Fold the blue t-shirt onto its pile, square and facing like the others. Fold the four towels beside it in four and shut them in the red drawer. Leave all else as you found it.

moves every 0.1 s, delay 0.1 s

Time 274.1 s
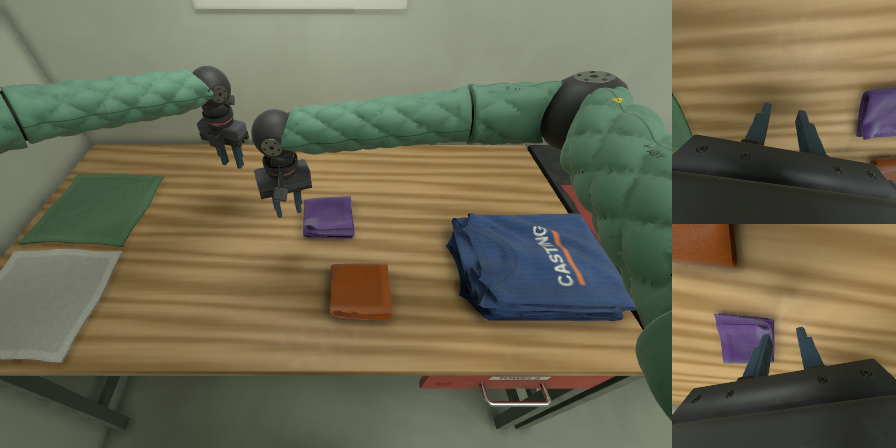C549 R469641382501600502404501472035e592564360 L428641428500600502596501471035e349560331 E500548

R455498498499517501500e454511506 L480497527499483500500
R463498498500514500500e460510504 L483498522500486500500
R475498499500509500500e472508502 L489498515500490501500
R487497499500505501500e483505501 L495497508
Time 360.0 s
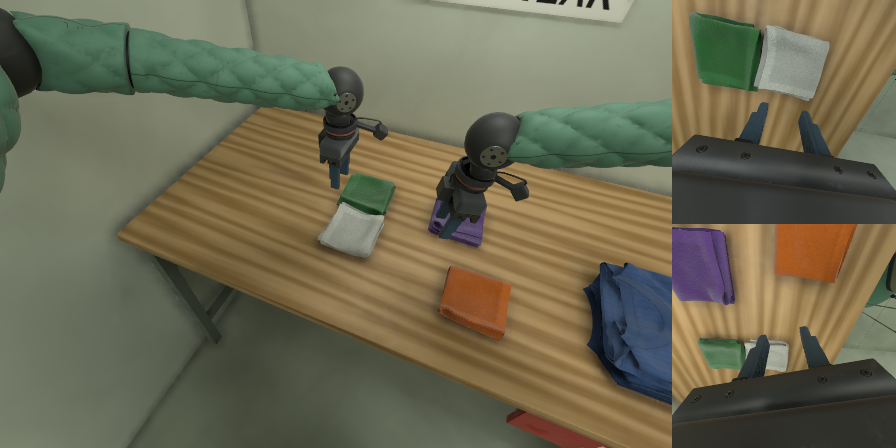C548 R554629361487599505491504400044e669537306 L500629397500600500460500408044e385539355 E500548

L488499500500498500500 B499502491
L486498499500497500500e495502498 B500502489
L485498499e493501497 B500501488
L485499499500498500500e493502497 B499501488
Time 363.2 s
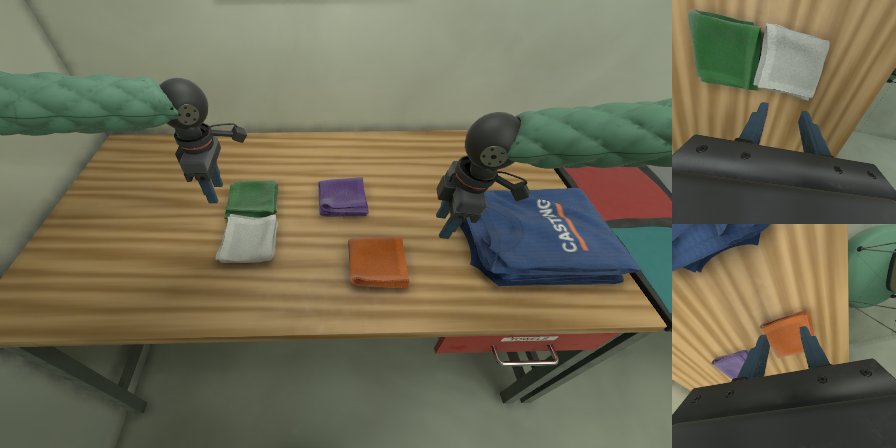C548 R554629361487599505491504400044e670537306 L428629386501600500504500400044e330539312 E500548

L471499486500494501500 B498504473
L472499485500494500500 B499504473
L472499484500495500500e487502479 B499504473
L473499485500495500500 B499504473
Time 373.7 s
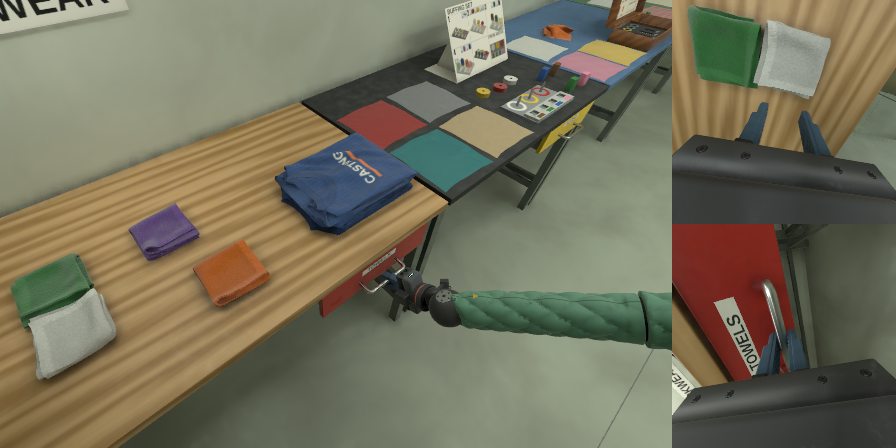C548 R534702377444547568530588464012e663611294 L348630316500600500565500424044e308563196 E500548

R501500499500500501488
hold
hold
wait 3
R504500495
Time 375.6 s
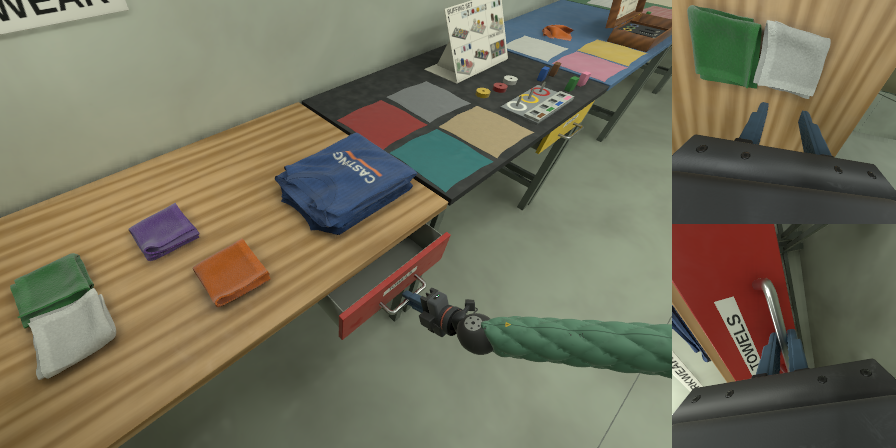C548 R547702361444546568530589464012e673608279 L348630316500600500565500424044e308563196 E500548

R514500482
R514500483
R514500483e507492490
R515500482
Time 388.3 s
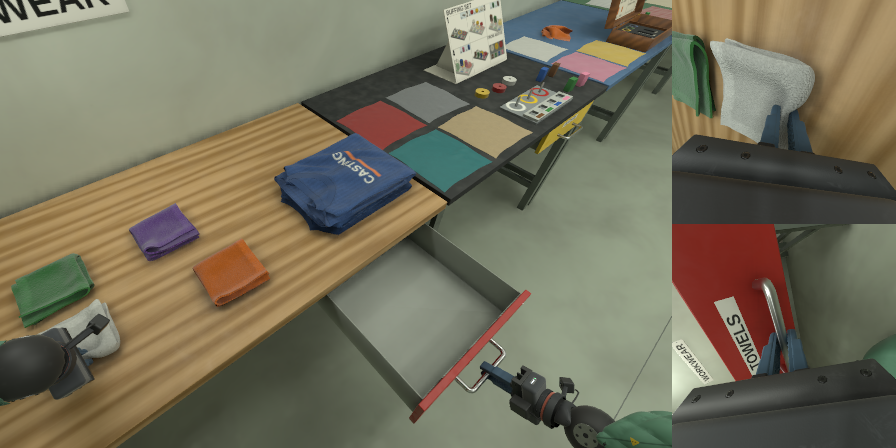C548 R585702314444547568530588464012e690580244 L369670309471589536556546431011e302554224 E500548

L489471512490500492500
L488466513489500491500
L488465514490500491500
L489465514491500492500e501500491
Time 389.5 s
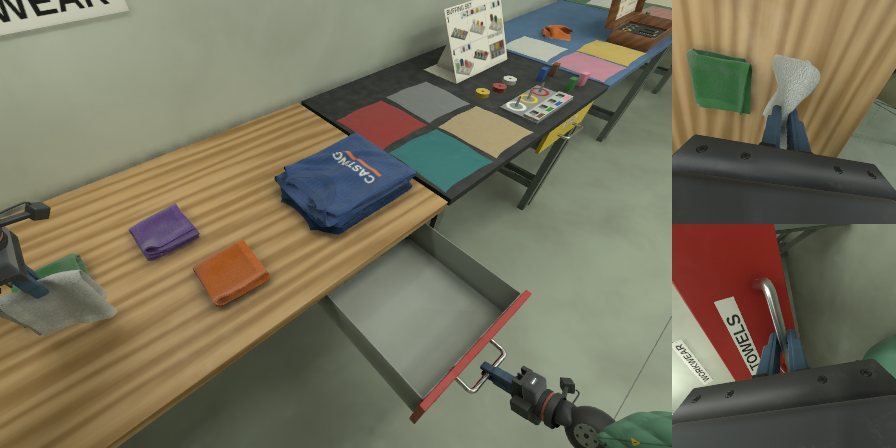C548 R586702314444547568530588464012e691580244 L365631327499600501563502423010e303552219 E500548

L527489515
L532492515
L536493516
L540494516
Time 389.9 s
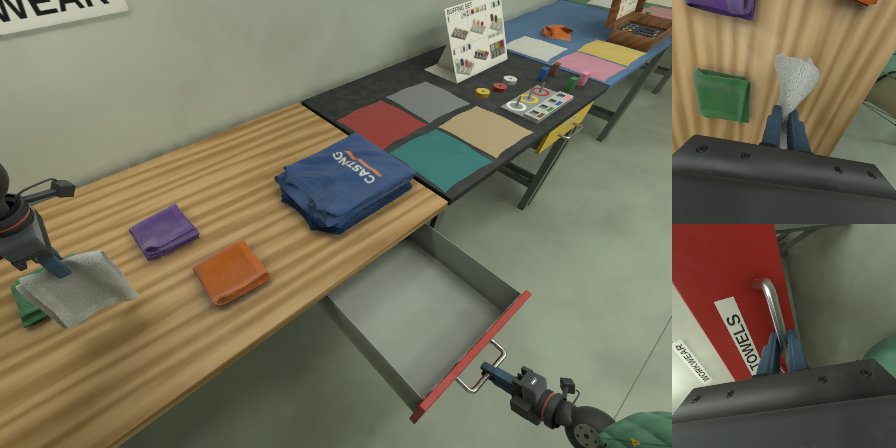C548 R586702314444547568530588464012e691580244 L375626334500600500564501423010e302552233 E500548

L542494516
L542495516500500499500
L541496515e508500552
L540497514e510498551
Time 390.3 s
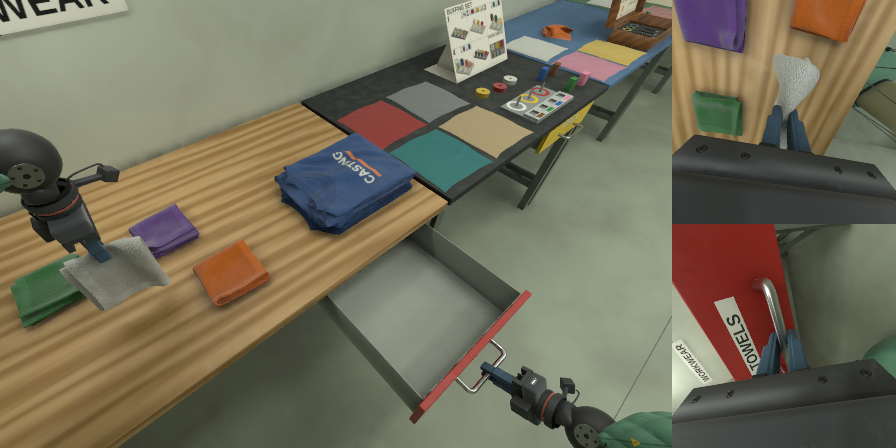C548 R586702314444547568530588464012e691580244 L392624340500600500564500423010e303553252 E500548

L539497513
L538498512
L538499511
L539499511
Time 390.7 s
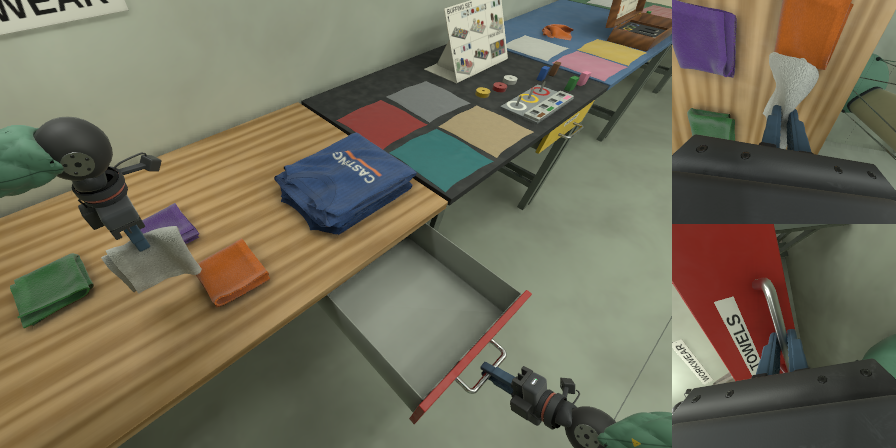C548 R586702314444547568530588464012e690580243 L408624346500600500564500423010e308553271 E500548

L539499511
L538499510e519500545
L538499509e522500545
L539498508e523500544
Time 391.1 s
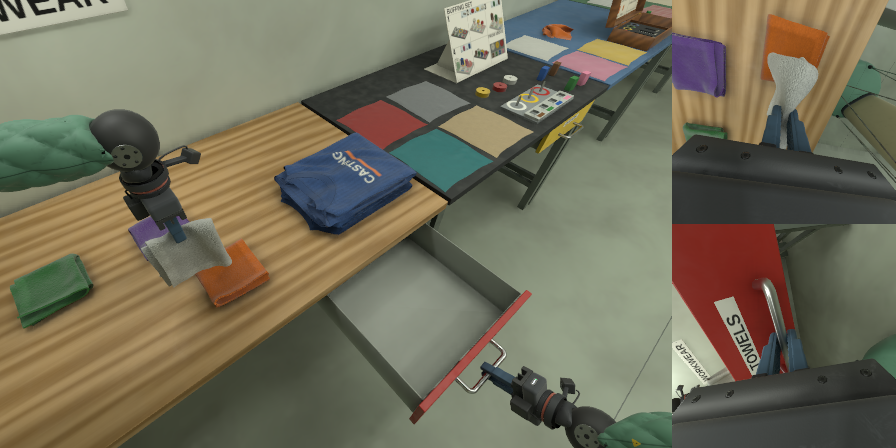C548 R586702313444547568530588464012e690580243 L424624351500600500564500423010e315553289 E500548

L540498508e525501544
L540499507e527502543
L537499506e527503539
L530499505e524503532
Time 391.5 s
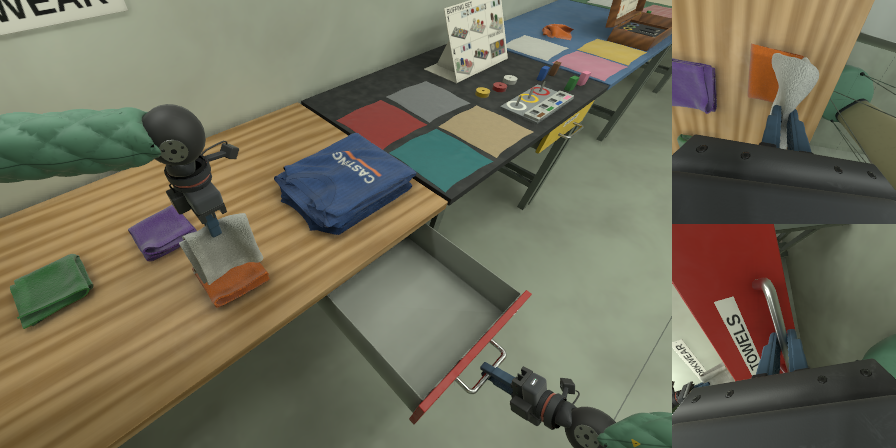C548 R585702313443547568530588464012e690580243 L440624354500600500564500423010e324554306 E500548

L520499503e516502521
L510499500e508501511
L503498499
hold
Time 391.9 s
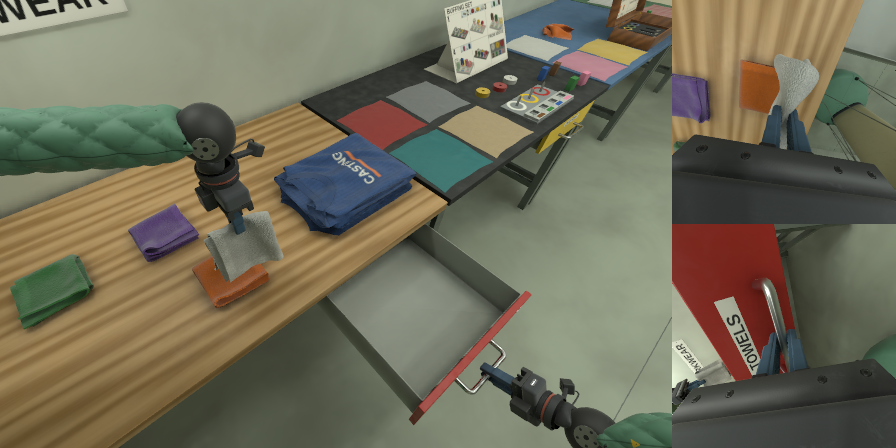C548 R585703313443547568530588464012e690580243 L449624356500600500564500423010e331554315 E500548

hold
hold
hold
L498499499
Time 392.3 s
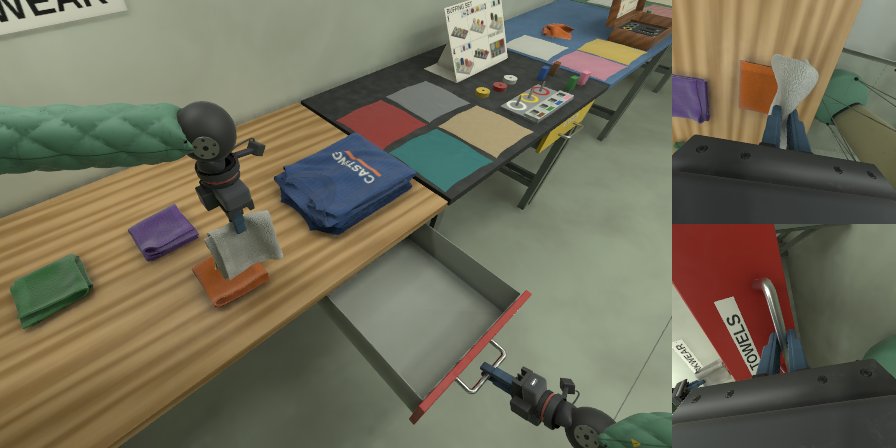C548 R585702313443547568530588464012e690580243 L450624356500600500564500423010e331554316 E500548

hold
L498499499
hold
hold
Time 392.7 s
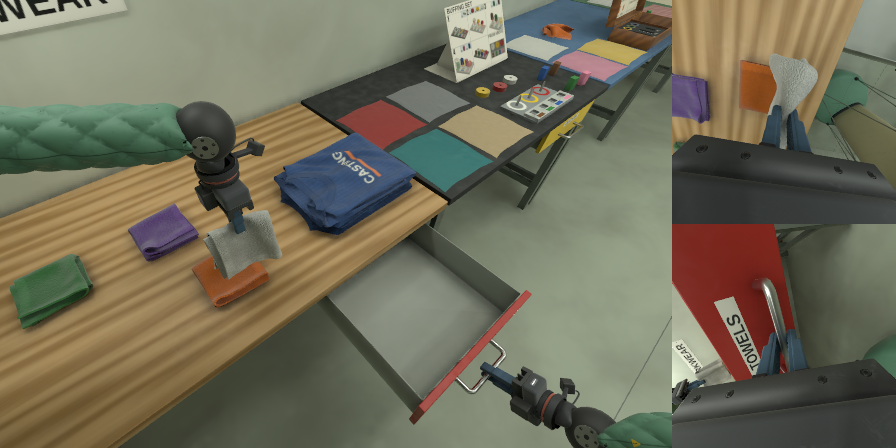C548 R585702313443547568530588464012e690580243 L449624356500600500563500423010e331554315 E500548

hold
hold
hold
hold
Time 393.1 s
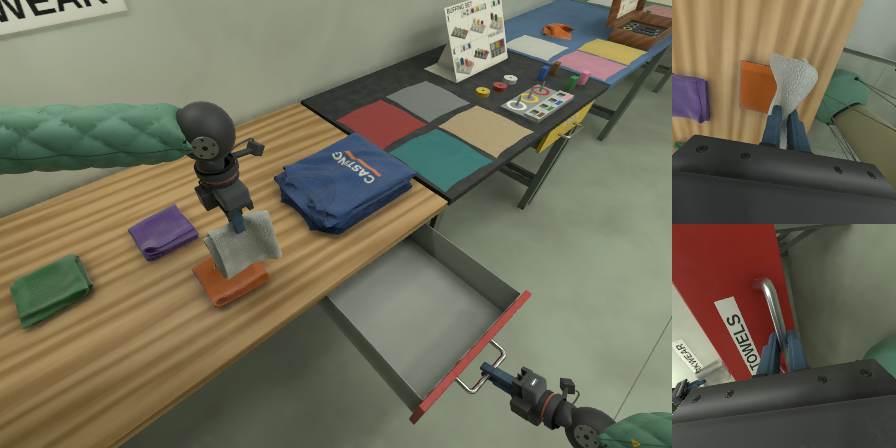C548 R585702313443547568530588464012e690580243 L449624356500600500564500423010e331554315 E500548

hold
hold
L508499499
L519499498
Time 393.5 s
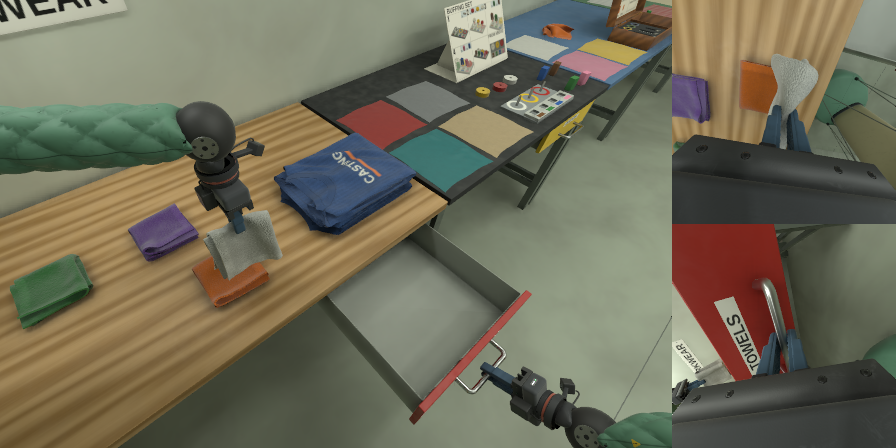C548 R585702313443547568530588464012e690580243 L449624356500600500563500423010e331554315 E500548

L530500498
L537500498
L541500498e534503535
L540499499e535502533
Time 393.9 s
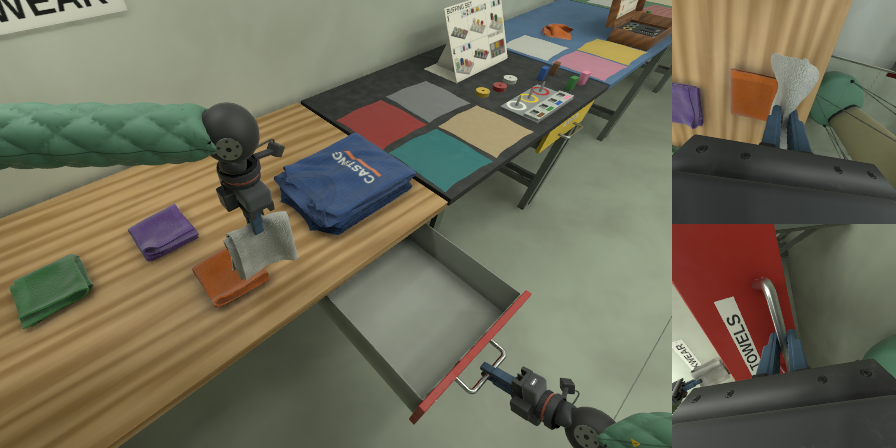C548 R585702313443547568530588464012e690580243 L460624356500600500563500423010e339555325 E500548

L541499500e538503533
L539499501e537503530
L539501503e538503529
L538499504
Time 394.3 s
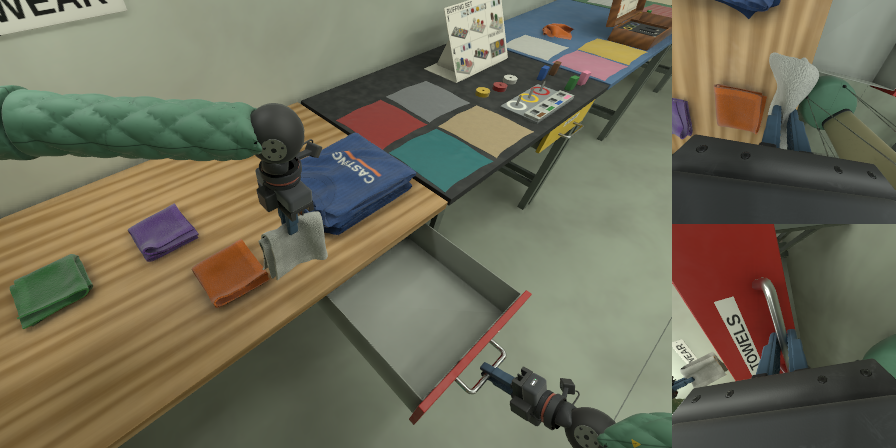C548 R585702313443547568530588464012e690580243 L477624356500600500564500423010e353556338 E500548

L538500505
L538500505
L539501507
L538501508
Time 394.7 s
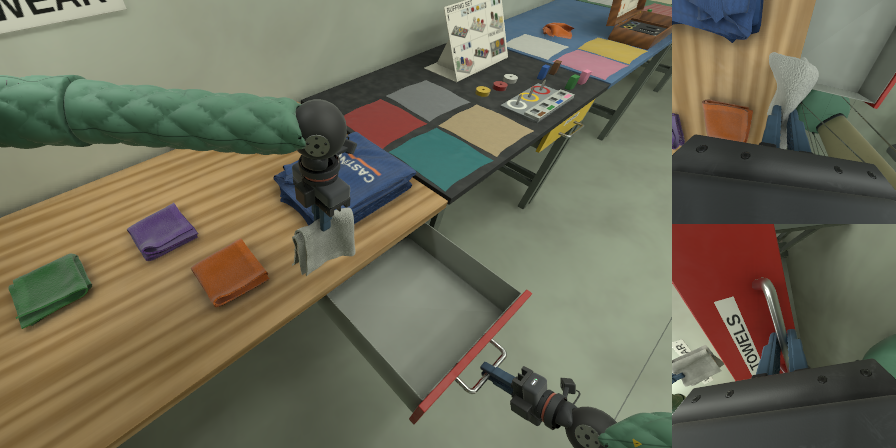C548 R585702313443547568530588464012e690580242 L493624358500600500564500423010e368556348 E500548

L539502509e542503520
L539504509
L540505509501500500500
L540506510
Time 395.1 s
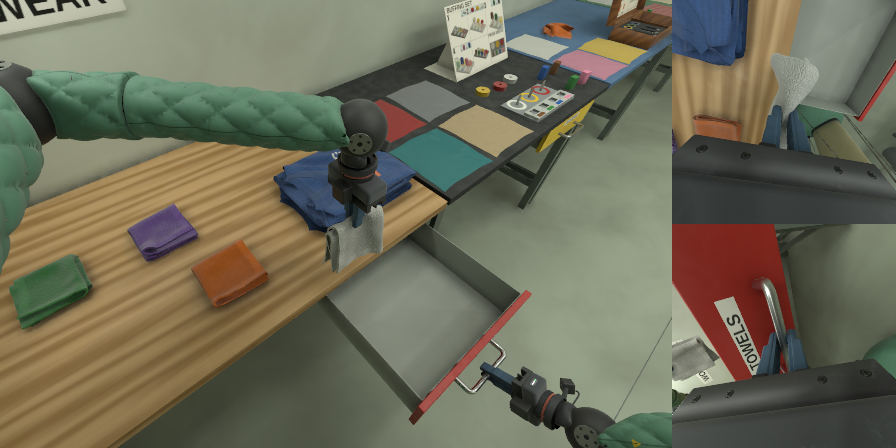C548 R585702313443547568530588464012e689580243 L509626362500600500564500423010e384558356 E500548

L538506512501500500500
L536507513501500500500
L534507513501500501500e542502511
L532508514502500501500e540504509
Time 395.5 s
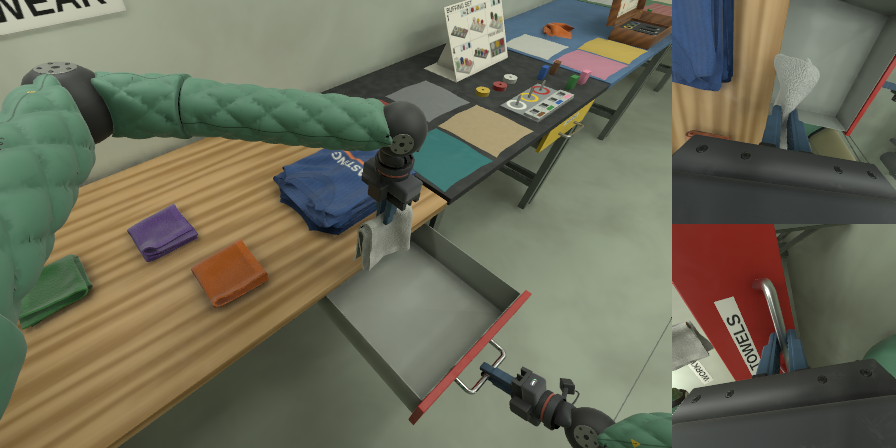C548 R584702313443547568530588464012e689580242 L526630367499600501564502423010e401561361 E500548

L531510517e537507507
L530513518502500500500e538508506
L529517521503500501500e540509505
L530522521503500502500
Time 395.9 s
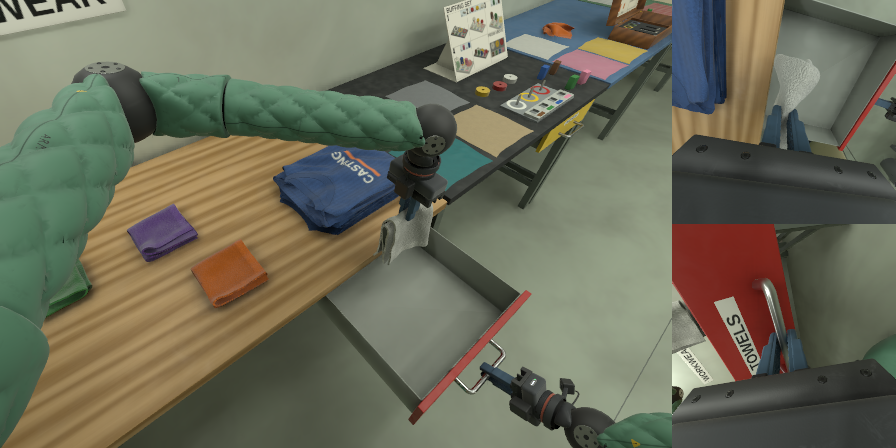C548 R584702313443547568530588464012e689580242 L539634374497600503564504423010e415562364 E500548

L527526520504500502500
L524529517504500503500
L516529512505500503500
L510530508506500504500
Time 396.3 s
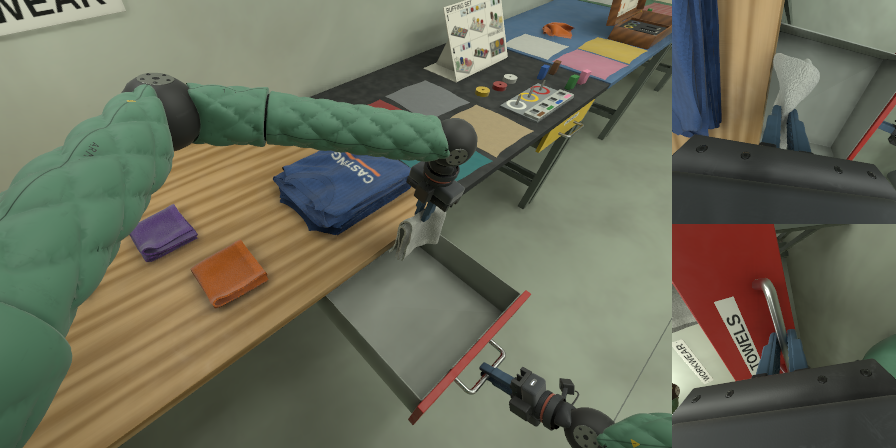C548 R584702313443547568530588464012e689580242 L550645382494600507563510423010e430567365 E500548

L504532505507500504500e525510499
L500535505507500505500
L498537506508500506500
L496537506509500507500
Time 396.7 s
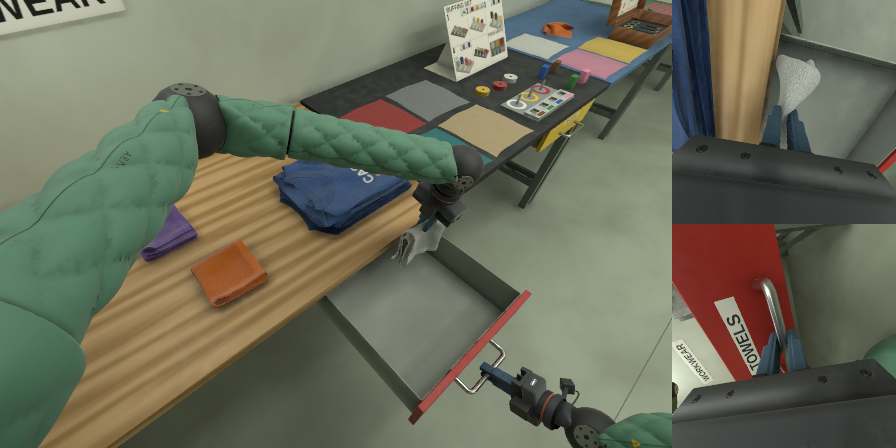C548 R584702313443547568530588464012e689580242 L553659386487598516563520425010e439571365 E500548

L496532504508500507500
L496522503506500505500
L497510501
L499502500
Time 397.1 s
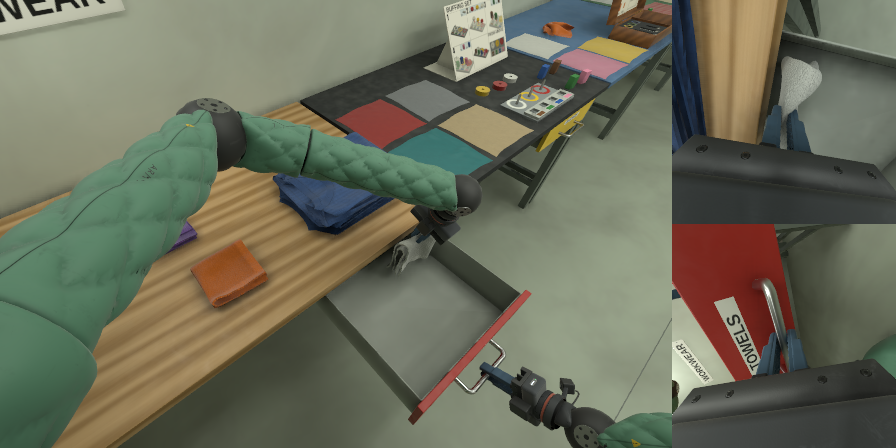C548 R584702313443547568530588464012e689580242 L552673388479594525560533427010e445576363 E500548

hold
L499498499
hold
hold
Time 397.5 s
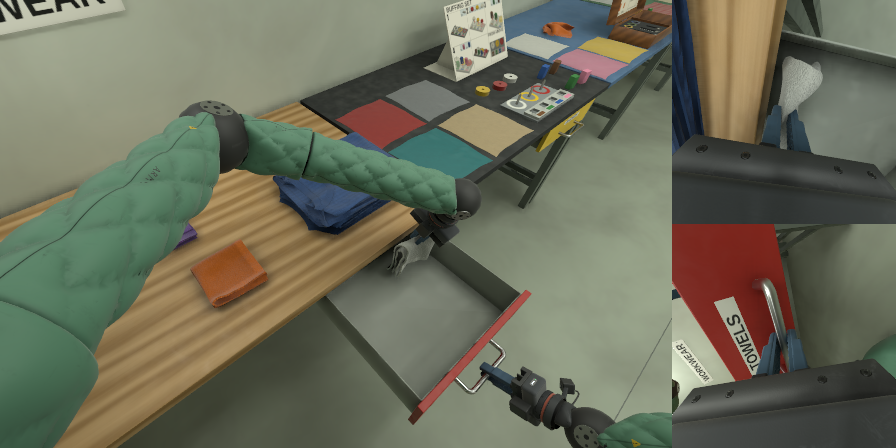C548 R584702313443547568530588464012e689580242 L552674388478594526560534428010e445577363 E500548

hold
L499498499501500501500
hold
hold
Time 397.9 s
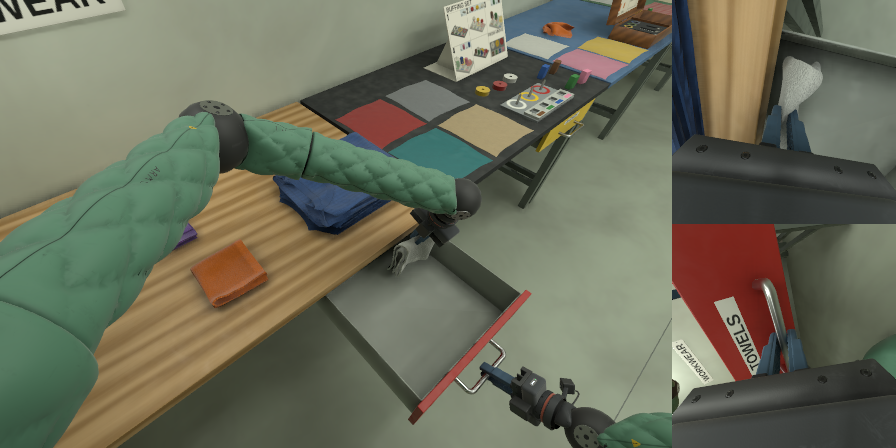C548 R584702313443547568530588464012e689580242 L552673388478594526560534428010e446577363 E500548

L499498499
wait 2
L499502499502500502500e512499499
L500507498505500503500e517502498
L502512497507501505500e523504497
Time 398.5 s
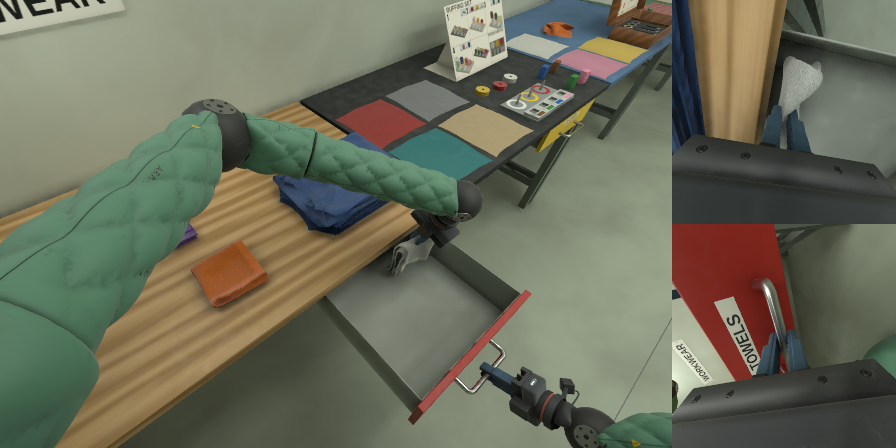C548 R584702313443547568530588464012e689580242 L552674388476593528559537428010e447576363 E500548

L503515494508500506500e527510495
L506514491508500507500e530509494
L509513488508500506500
L510512486507500506500
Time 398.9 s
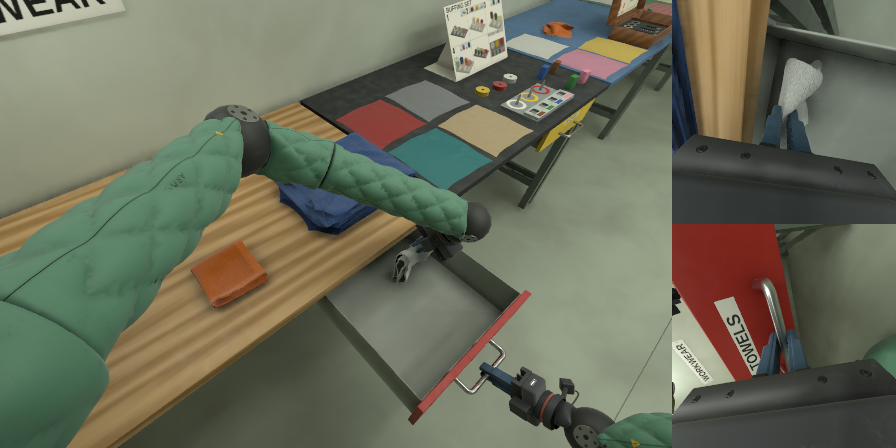C548 R584702313443547568530588464012e689580242 L554681386469587537556548433010e455578362 E500548

L511513485506500505500
L510513485505500504500
L510514486505500503500
L509513487504500503500
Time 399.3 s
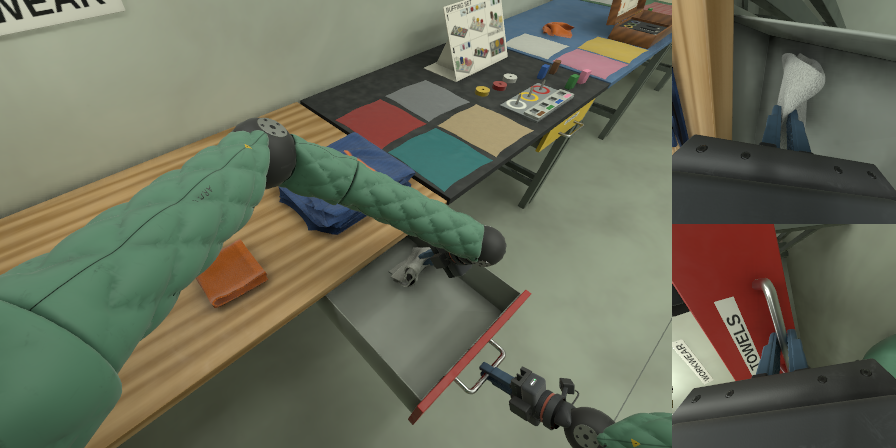C548 R584702313443547568530588464012e688580242 L558687380463582544552557437010e465582359 E500548

L509514487503500503500
L509514486503500503500
L509515487503500502500e519523487
L510516487503501502500e514529486
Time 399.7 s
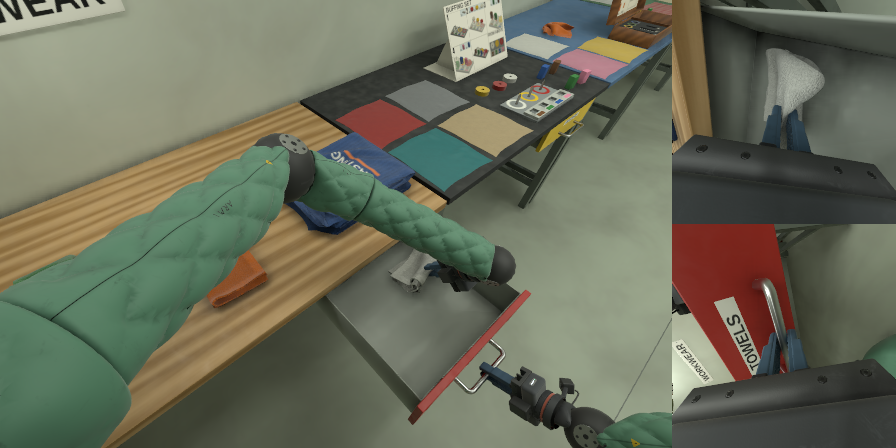C548 R584702313443547568530588464012e688580243 L562693375460578548550562440010e473587356 E500548

L509516487e514528486
L509516487502500501500
L509515488
L506513491
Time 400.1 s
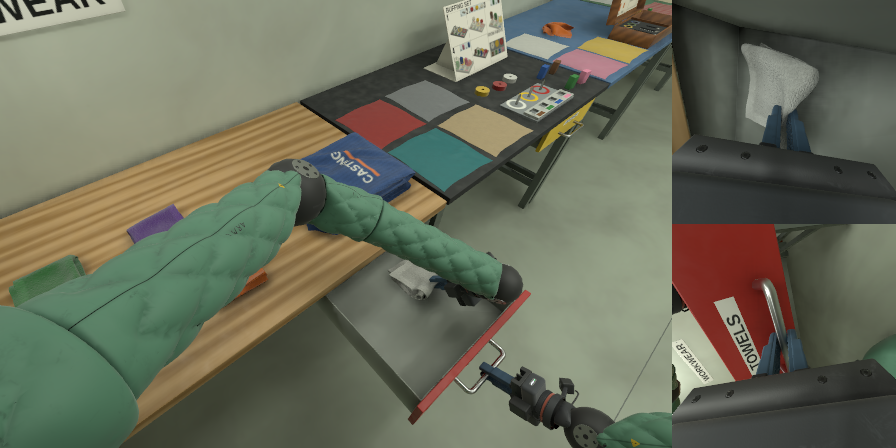C548 R584702313443547568530588464012e688580243 L566700370459577550549564441010e477596351 E500548

L503509494e506518490
L501504497
hold
hold
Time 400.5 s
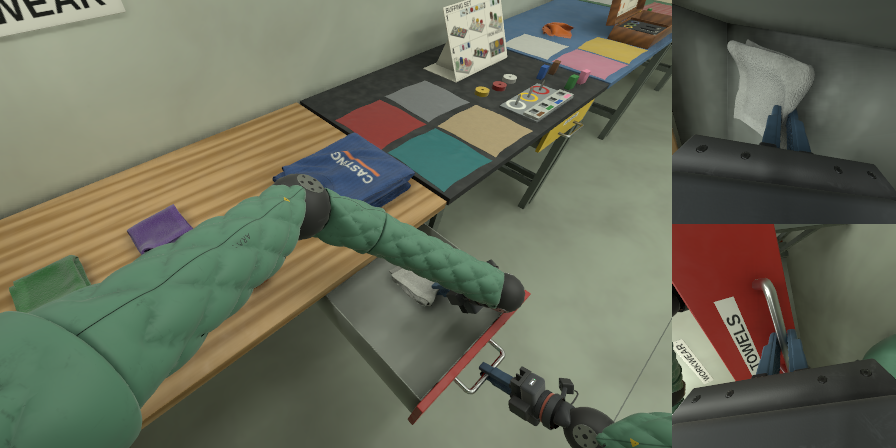C548 R583702313443547568530588464012e688580243 L568704368459576550549565441010e479602349 E500548

hold
L498501500
L497503502501500501500
L496504504
L495503505
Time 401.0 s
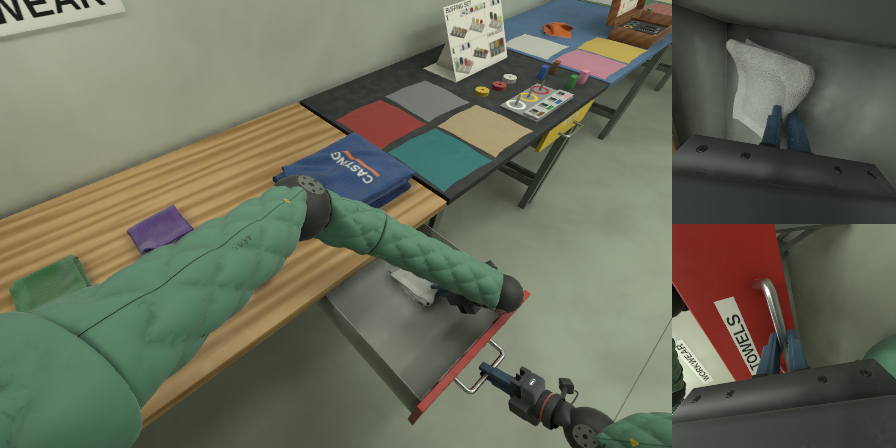C548 R583702313443547568530588464012e688580243 L567706369458576550548565442010e479603348 E500548

L493503506501500500500
L493503507
L492502508501500501500
L491503509
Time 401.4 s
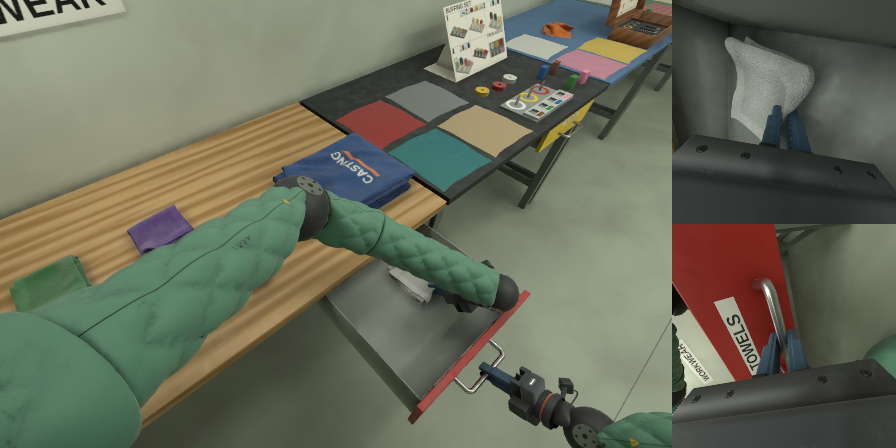C548 R583702313443547568530588464012e688580243 L566706371458575551548566442010e479603349 E500548

L491503509
L492503508
hold
L495503504
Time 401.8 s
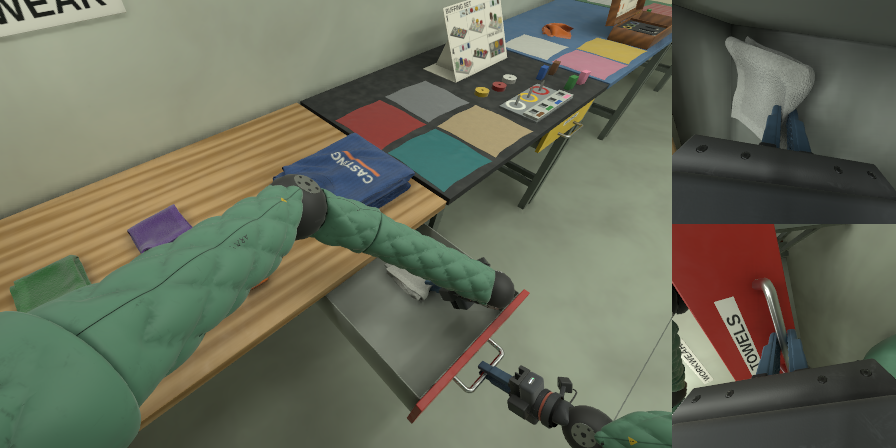C548 R583702314443547568530589464012e688581243 L564706373458574552547567442010e478603349 E500548

hold
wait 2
L496502503501500500504
L496501503500500500510
L497500502
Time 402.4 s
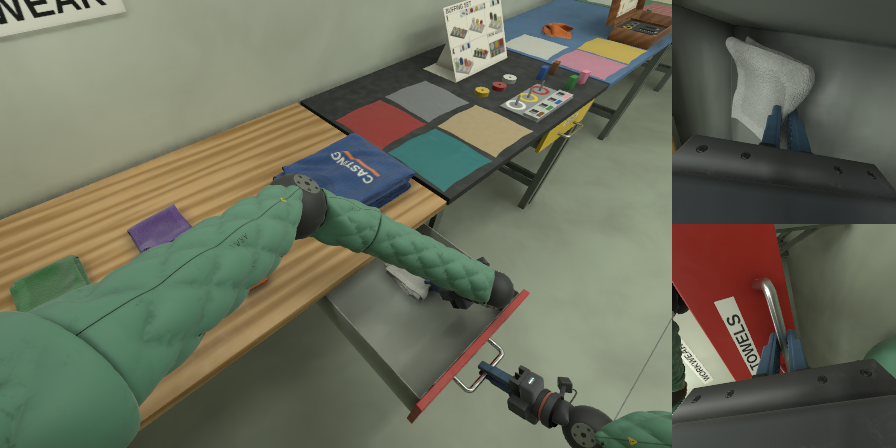C548 R583702314443546568530589464012e688581243 L564706374458574552547567443010e477603349 E500548

L498499500500500499507
L500500498500500499500
L500498498499500499507
L500497498
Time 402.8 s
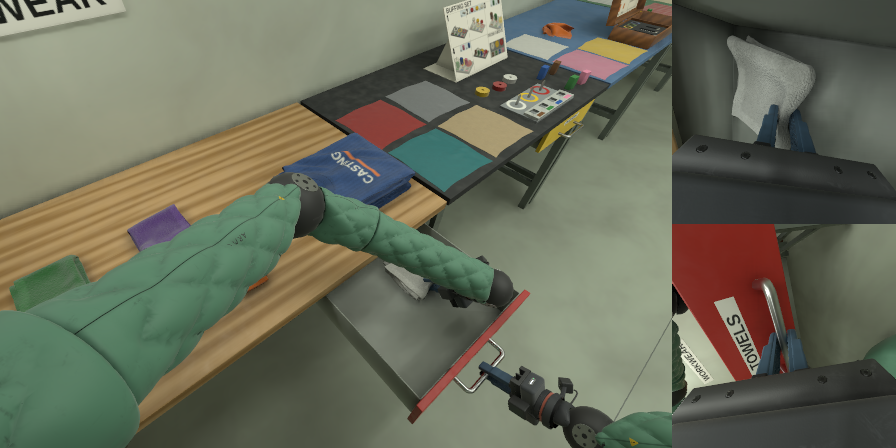C548 R583702313443546568530589464012e688580243 L564706374458575552547567442018e477602350 E500548

L500495498499500499510
L500495498
L501497497
L506495491497500498500
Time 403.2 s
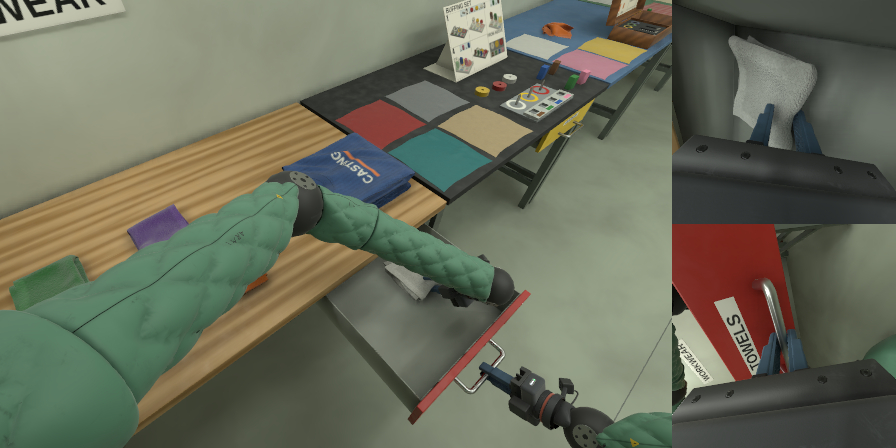C548 R584702313443547568530588464012e688580243 L564705373458576551548566442028e476602350 E500548

L511492485494500495504
L511486484491500492500e493499503
L507478488488500490503e483494508
L502470493487500489500e475491511
